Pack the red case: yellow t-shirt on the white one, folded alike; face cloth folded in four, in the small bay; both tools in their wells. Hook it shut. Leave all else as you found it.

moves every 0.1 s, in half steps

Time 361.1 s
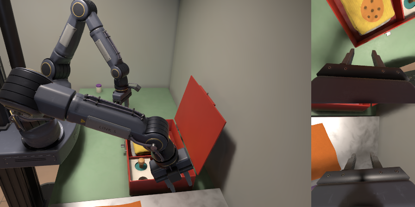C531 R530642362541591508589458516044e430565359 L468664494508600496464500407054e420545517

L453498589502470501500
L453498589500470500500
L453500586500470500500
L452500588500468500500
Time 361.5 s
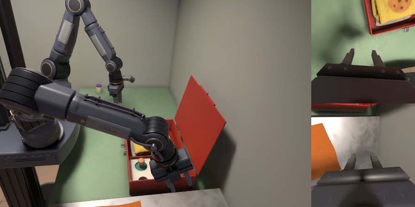C531 R530642362541591508589458516044e430566359 L458664513509600498487500401054e412541525

L454498584500470500500
L454498587502470501500
L454500587502470501500
L453500589500468500500
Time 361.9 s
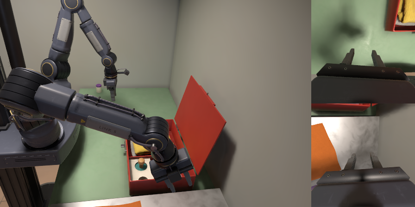C531 R530642362541591508589458516044e430566359 L450664529509600500507500400054e403539533

L453500589500468500500
L453500589503470500500
L455504583502474501500
L457506579500476500500
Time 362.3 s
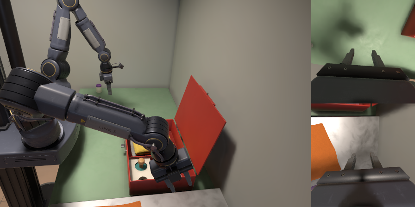C531 R530642362541591508589458516044e430566359 L440664548508600502529500404054e395539540

L461508577500476500500
L461510577502478501500
L459510578502478501500
L458508580501476498500
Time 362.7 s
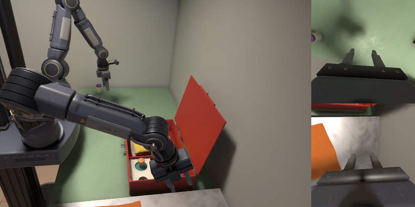C531 R530642362541591508589458516044e430566359 L431667566507600504547500412054e393540544

L458508577501476498500
L459510578500476500503
L461510577500478500500
L459510578502478501500
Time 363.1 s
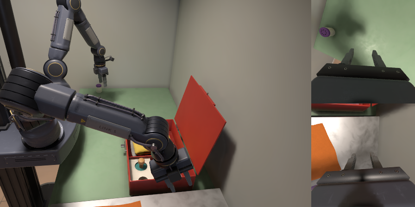C531 R530642362541591508589458516044e430566359 L422669583507600505562500421057e393542549

L459510576502478501500
L459508576500476500500
L459508576500476500500
L459510576500478500500
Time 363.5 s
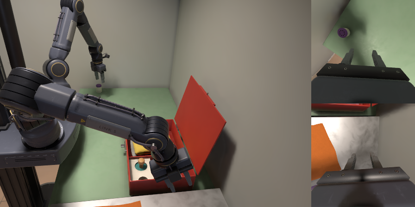C531 R530642362541591508589458516044e430566359 L414671600506600506574500433057e394546556

L466516561501484498500
L471520546501490498500
L476522537502492501500
L474522536502492501500
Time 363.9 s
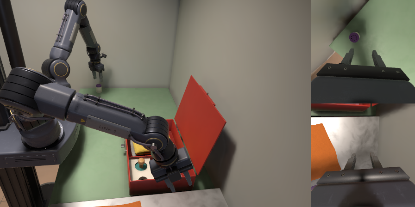C531 R530642362541591508589458516044e430566359 L408675610505600507580500440057e396551563

L476522535500492500500
L477520533500494500500e509524526
L485512521500496500500e508514515
Le503504505
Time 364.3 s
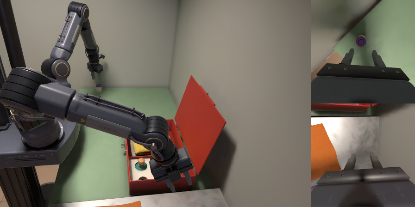C531 R530642362541591508589458516044e430566359 L404679616505600507582500443057e398555568

hold
hold
hold
hold
L499510507
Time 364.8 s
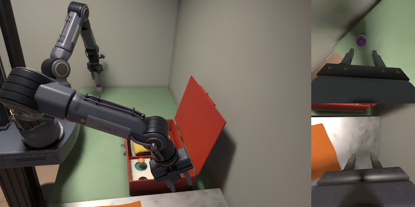C531 R530642362541591508589458516044e431565359 L404679615505600507582500443057e398555568

L501522514
L501528517
L501526517
L501526517
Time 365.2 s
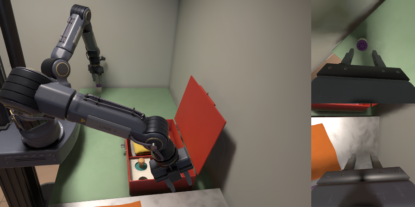C531 R530642362541591508589458516044e431565359 L405684619505600507582500443057e399560573

L501526514
L501524508
L499520504
L499520502
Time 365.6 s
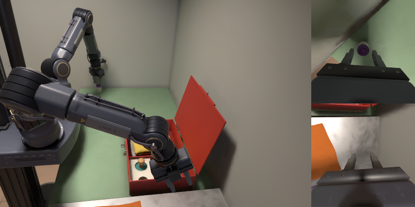C531 R530642362541591508589458516044e431565359 L405689621505600507582500443057e400564576

L502520501
L499520502
L499520502
L499520502
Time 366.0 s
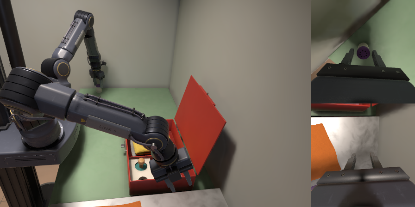C531 R530642362541591508589458516044e431565359 L406694621505600507582500443057e401568579

L500520500
L500512500
hold
hold
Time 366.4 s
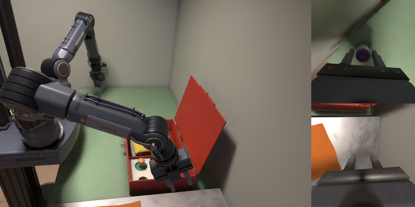C531 R530642362541591508589458516044e431565359 L406697622505600507582500443057e401570580

L498498499501500498497
hold
L497500500500500500500
hold
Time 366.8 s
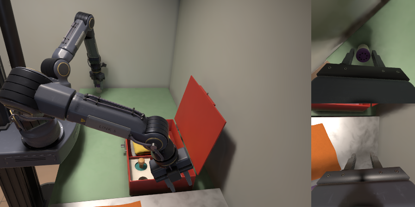C531 R530642362541591508589458516044e430565359 L406697622505600507582500443054e401570580

L498500499500500500497
L498498499
L498498499500500500497
hold
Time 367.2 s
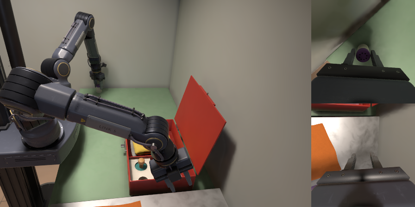C531 R530642362541591508589458516044e431565359 L406697621505600507582500443048e401570580

L497500500500500500497
hold
L498498499500500500497
hold
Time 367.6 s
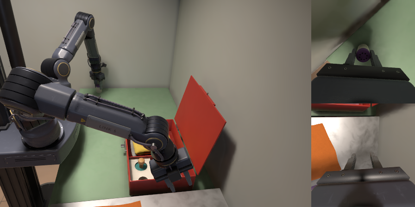C531 R530642362541591508589458516044e431565359 L406697621505600507582500443042e401570580

L498498499500500500497
hold
L499500502500500500497
hold
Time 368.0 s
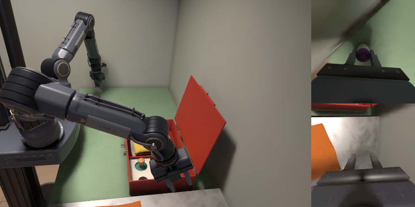C531 R530642362541591508589458516044e431565359 L406697622505600507582500443039e401570580

hold
L498500499
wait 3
L498486499
L498472496
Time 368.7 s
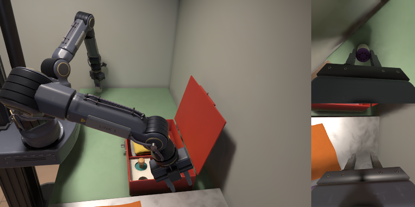C531 R530642362541591508589458516044e431565359 L406696621505600507582500443039e401569580

L500464494
L501464490
L509462477500506500500
L518458460500510500500
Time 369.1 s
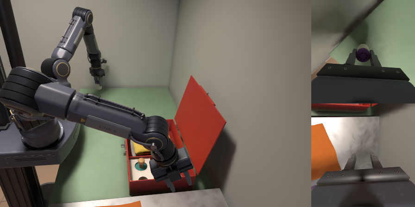C531 R530642362541591508589458516044e430565359 L408688617505600507581500441039e401563575

L523454451500510500500
L520456452500512500500
L522456450500512500500
L523456451498512499500
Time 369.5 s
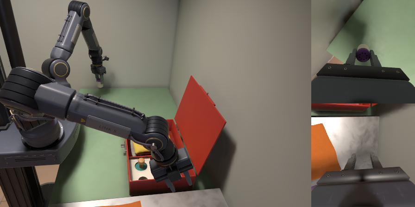C531 R530642362541591508589458516044e431565359 L412679608505600507576501435039e400553565

L523456451498512499500
L523460449500512500500
L530472434500518500500
L542482417500524500500
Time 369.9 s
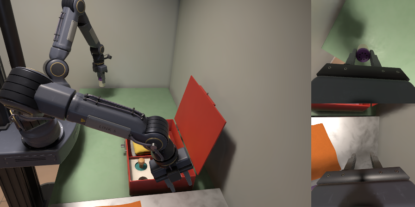C531 R530642362541591508589458516044e431565359 L419671594507600506567500425039e396546555

L544490411500526500500
L545490410500526500500
L543490410499526502500
L544490409497528500500
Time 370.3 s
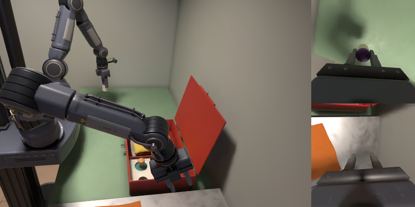C531 R530642362541591508589458516044e431565359 L429669574507600505550501414039e396542548

L544490411498528499500
L543490413500526500500
L544490411500526500500
L545488410498528499500e518494463
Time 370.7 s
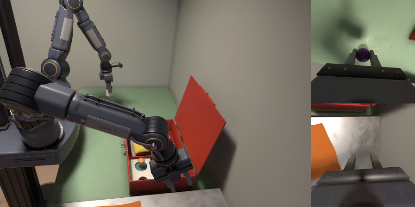C531 R530642362541591508589458516044e431565359 L439667555508600503532501405039e398540541

L543488410498528499500e520496462
L543490410498526499500e523498464
L543494410500528500500e527500468
L540498413500528500500e531502466
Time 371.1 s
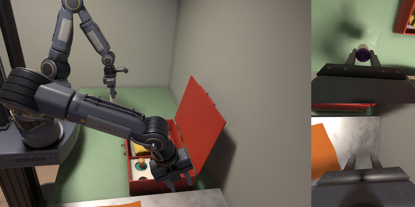C531 R530642362541591508589458516044e430566359 L449665535508600502511501401039e403539533

L540498413498528499500
L539498415498526499500
L537498416498528499500
L533500421497526500500
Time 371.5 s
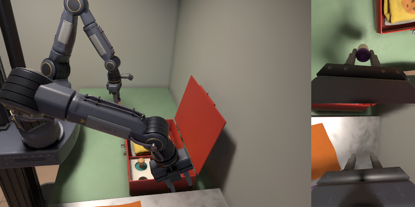C531 R530642362541591508589458516044e430566359 L456665519509600500494501400039e410540525

L522500450499516502500
L507498482500506500500
hold
hold
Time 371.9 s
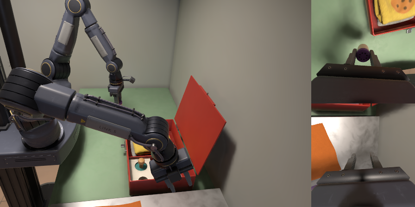C531 R530642362541591508589458516044e430566359 L459665512508600499486500401039e412541522

hold
hold
L516500466498512499500
L533500431498524499500
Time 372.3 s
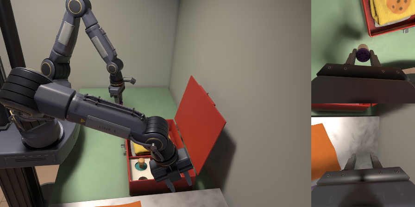C531 R530642362541591508589458516044e430566359 L462665507509600498480500402039e414541521

L539498415500528500500
L538498412500528500500
L537498413500528500500
L539498415500528500500
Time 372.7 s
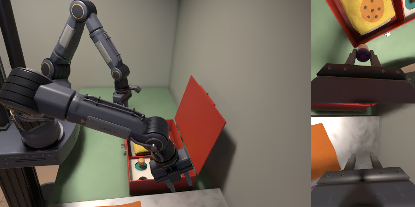C531 R530642362541591508589458516044e430566359 L470665488508600497460500408039e421545512

L540498413498528499500
L539500415498528499500
L537498416500526500500
L537498416500526500500
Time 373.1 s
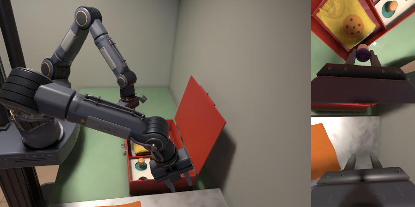C531 R530642362541591508589458516044e430565359 L479665469507600496443500418039e428551504

L533500415498524499500
L530502415498522499500
L527502416498520499500
L527502413498520499500
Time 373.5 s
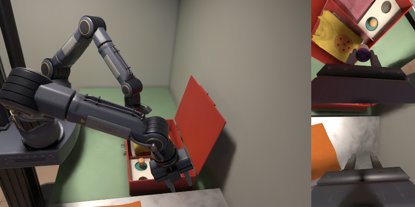C531 R530642362541591508589458516044e430565359 L486666453506600494431500427039e434558494

L526502417498520499500
L529502417500520500500
L528502418500520500500
L527502416498520499500
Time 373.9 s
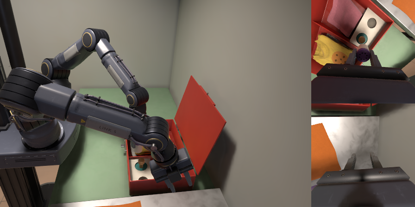C531 R530642362541591508589458516044e430565359 L492667434505600494421500439039e439568484

L527502416498520499500
L525502421500520497500
L518510439
L510516464498504499500
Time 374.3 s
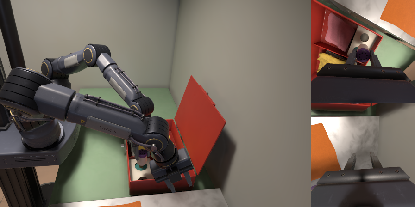C531 R530642362541591508589458516044e430565359 L497668417505600493414501449039e442581473

L507520477
L505520478
L505522475
L504522477
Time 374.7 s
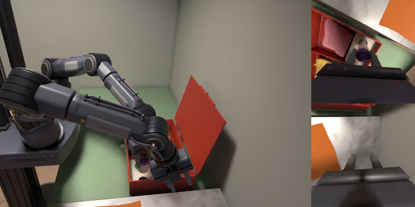C531 R530642362541591508589458516044e430565359 L499674411504600493414500450039e444590469

L502524486
L500526494
L497526500
L499522502
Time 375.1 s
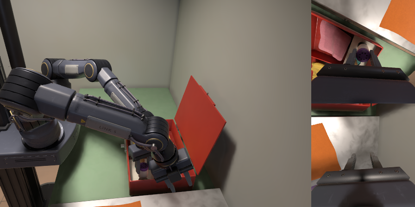C531 R530642362541591508589458516044e430565359 L500680410504600493414500450039e444595467

L499514502
hold
hold
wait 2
L497508503
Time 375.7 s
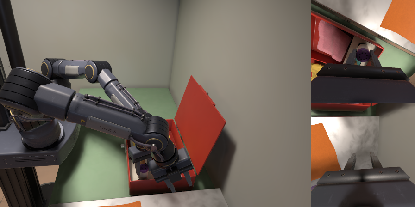C531 R530642362541591508589458516044e430565359 L500681410505600492414500450039e444596467

L499518504
L498524506
L499520504
L499512504
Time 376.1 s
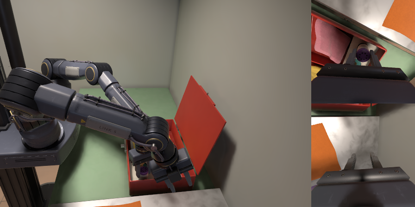C531 R530642362541591508589458516044e430565359 L500685410504600492414500450039e445599466

hold
L497498503
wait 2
L499498502
L499500502
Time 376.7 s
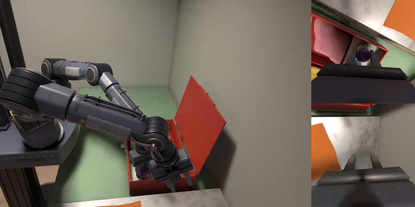C531 R530642362541591508589458516044e430565359 L500687410505600492414500450039e445599466

L497504503
L497506503
L497508503
L497508503
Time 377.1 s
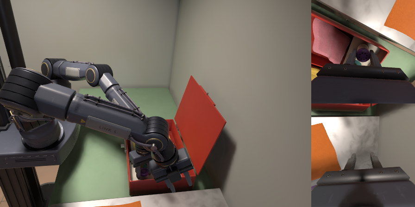C531 R530642362541591508589458516044e430565359 L500688410505600492414500450039e445600466

L497508503
L497508503
hold
hold
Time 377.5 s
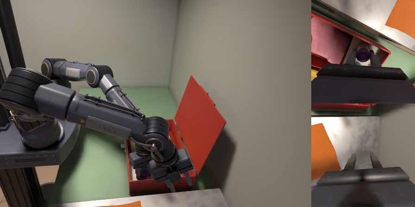C531 R530642362541591508589458516044e430565359 L500690411504600492414500450039e446601466

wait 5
L497500503
L497506503
L497508503
L497508503
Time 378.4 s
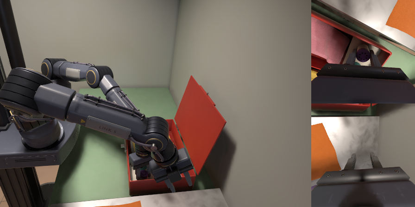C531 R530642362541591508589458516044e430565359 L500691411504600492414500450039e446602466

hold
hold
L497500503500500500490
L497500503500500500515
hold
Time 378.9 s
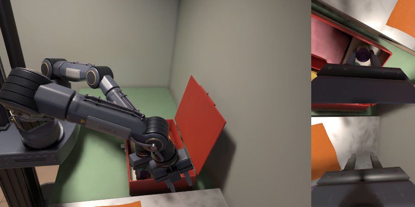C531 R530642362541591508589458516044e430565359 L500692411504600492414500450039e446602466

L497498503
hold
L497496503
L497480500
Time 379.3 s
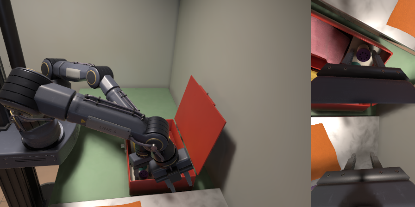C531 R530642362541591508589458516044e430565359 L500691411504600492414500450054e446602466

L497466500
L496458502
L496460502
L499458502
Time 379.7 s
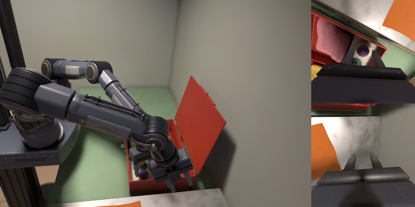C531 R530642362541591508589458516044e430565359 L500683411504600492414500450054e445597467

L496460505
L491460516
L485460530
L484460537
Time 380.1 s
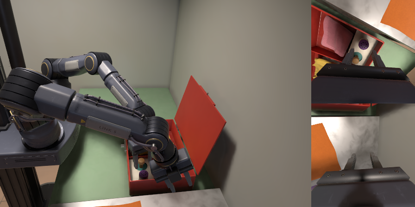C531 R530642362541591508589458516044e430565359 L499675415505600492414500450054e444589470

L484460537
L483460538
L483462538500500500494
L479464553498496499500
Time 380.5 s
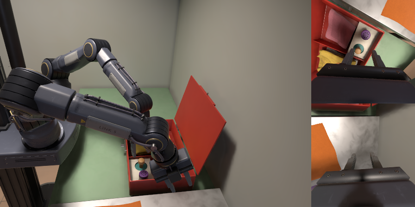C531 R530642362541591508589458516044e430565359 L496667421505600492414500450054e442577477

L474470570497492497488
L472472579497490497500e473434553
L471472580497490497484e471438552
L471472578495492496500e472444558
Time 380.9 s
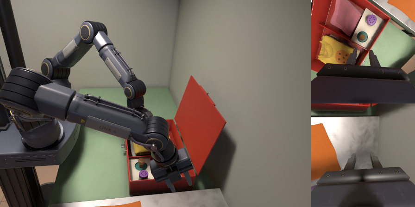C531 R530642362541591508589458516044e430565359 L490661439508599489418501443036e436562489

L472472576494492498494e472452558
L473472577496492499500e469456558
L473474574497492497500e469460555
L482484545498494499500
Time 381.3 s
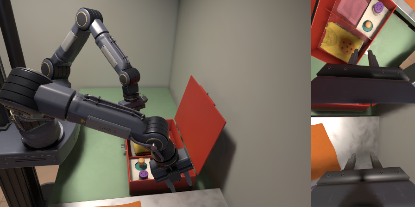C531 R530642362541591508589458516044e430565359 L484655455511599487421500439030e430552502

hold
hold
hold
hold
hold
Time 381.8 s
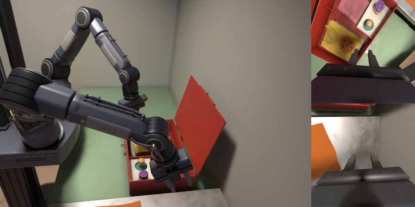C531 R530642362541591508589458516044e430565359 L485655455510599487421500438030e429551503

R506476521500500497503 L481498523497498497495
R515454541501500493505 L465498544495496496490
R518442552501500493500 L458498556497496497500
R518442550501500493508 L459498554497496497485
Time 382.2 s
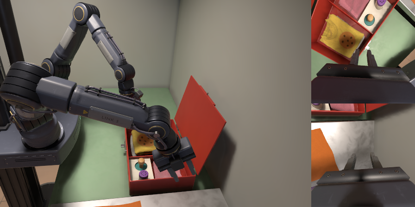C531 R533634369545589508588455516044e430562362 L479655462513598485423500436020e424547509

R518446547501500493500 L460500553497496497500
R518444547501500493503 L460498553497494497495
R519444548501500493500 L460498553497494497500
R520448551501500493500 L461500551497496497500
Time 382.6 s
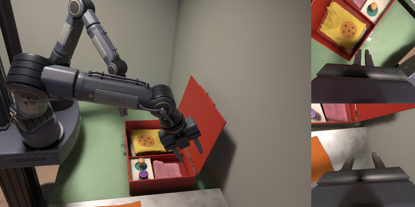C531 R537623378549587509585450515055e431559367 L471655473515597483425500434010e417543517

R525462563501500493500 L465504544495496496500
R530478576501500493500 L468506538494496495500
R532488580502500494500 L473508535494496495500
R532488580502500494503 L473508535495496493497
